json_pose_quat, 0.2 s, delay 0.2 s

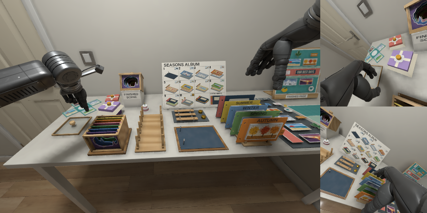R 531 -242 307, 0 0 -100, 100 0 0, 96, tips 15 -12 123, 21 106 124, 4 106 125, -13 107 122, -28 104 102. L 569 405 149, 3 2 -100, -65 -76 -3, 32, tips 15 -24 124, 23 -70 125, 7 -70 125, -10 -40 66, -21 -39 59. Base. Camera 185 11 415, 84 11 -54, 11 -99 -2
{"right": {"position": [0.531, -0.242, 0.307], "rotation": [0.001, -0.707, -0.707, 0.001], "gripper": 0.096, "thumb": [0.015, -0.012, 0.123], "index": [0.021, 0.106, 0.124], "middle": [0.004, 0.106, 0.125], "ring": [-0.013, 0.107, 0.122], "little": [-0.028, 0.104, 0.102]}, "left": {"position": [0.569, 0.405, 0.149], "rotation": [0.013, -0.938, 0.346, -0.009], "gripper": 0.032, "thumb": [0.015, -0.024, 0.124], "index": [0.023, -0.070, 0.125], "middle": [0.007, -0.070, 0.125], "ring": [-0.010, -0.040, 0.066], "little": [-0.021, -0.039, 0.059]}, "base": [0.000, 0.000, 0.000]}

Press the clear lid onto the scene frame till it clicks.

{"right": {"position": [0.530, -0.242, 0.306], "rotation": [0.002, -0.707, -0.707, 0.001]}, "left": {"position": [0.576, 0.456, 0.150], "rotation": [0.010, -0.980, 0.197, -0.007], "thumb": [0.015, -0.023, 0.124], "little": [-0.021, -0.039, 0.060]}}
